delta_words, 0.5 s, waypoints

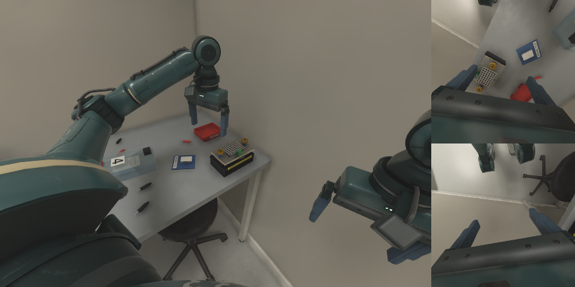R 240 298 134, 0 100 1, -82 -1 57, 108. L -24 263 442, 0 100 0, -80 0 60, 107. Base. Head 36 37. Camera 458, 0 60 80, 100 0 0

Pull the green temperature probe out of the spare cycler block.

R left 49 up 3 away 113 tipaway 15 ccw 24 tipright 5 close 34 L right 30 down 11 away 4 cw 14 close 67 B500500500
